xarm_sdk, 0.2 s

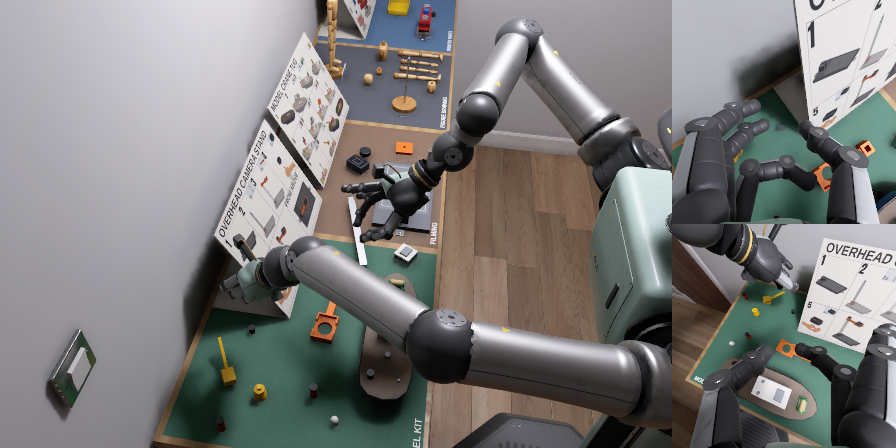R 573 -96 325, 65 30 -70, 42 -91 0, 24, tips 0 -22 144, 23 99 132, 0 20 146, -23 102 129. L 802 -15 194, 48 -39 -79, -62 -78 1, 33, tips 0 26 145, 23 -35 146, 0 -24 147, -23 22 98. Base. Camera 491 733 1188, 11 -69 -72, -98 -17 1
right.set_servo_cartesian([573.3, -95.8, 325.3, 179.7, -45.4, 25.1])
right.set_gripper_position(165)
right.move_thumb(0.0, -21.8, 144.4)
right.move_index(23.0, 99.2, 132.2)
right.move_middle(0.0, 20.3, 146.3)
right.move_ring(-23.0, 102.4, 129.0)
left.set_servo_cartesian([801.8, -15.0, 194.2, 179.4, -37.8, -38.0])
left.set_gripper_position(221)
left.move_thumb(0.0, 26.0, 144.9)
left.move_index(23.0, -34.8, 146.4)
left.move_middle(0.0, -24.4, 146.6)
left.move_ring(-23.0, 21.7, 97.6)
base.move(0.0, 0.0, 0.0)

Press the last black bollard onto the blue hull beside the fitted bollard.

right.set_servo_cartesian([573.1, -95.8, 325.6, 179.8, -45.4, 25.1])
right.set_gripper_position(164)
right.move_thumb(0.0, -22.2, 144.8)
right.move_index(23.0, 102.6, 128.9)
right.move_middle(0.0, 20.4, 146.2)
right.move_ring(-23.0, 101.8, 129.7)
left.set_servo_cartesian([808.5, -16.5, 135.5, 179.3, -38.1, -37.9])
left.set_gripper_position(222)
left.move_thumb(0.0, 26.7, 145.3)
left.move_index(23.0, -35.3, 146.4)
left.move_middle(0.0, -24.1, 146.5)
left.move_ring(-23.0, 21.8, 97.4)
